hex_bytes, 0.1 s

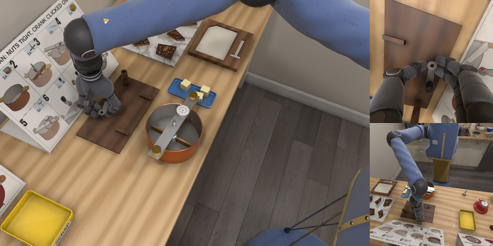R -218 871 595, 0 100 0, -98 0 18, 18, tips 0 -22 177, 15 19 178, -15 19 178. Camera 901, 6 84 54, 100 -7 0

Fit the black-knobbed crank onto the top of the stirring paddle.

800800800800800800FFF8007F18008008008008007E57FF
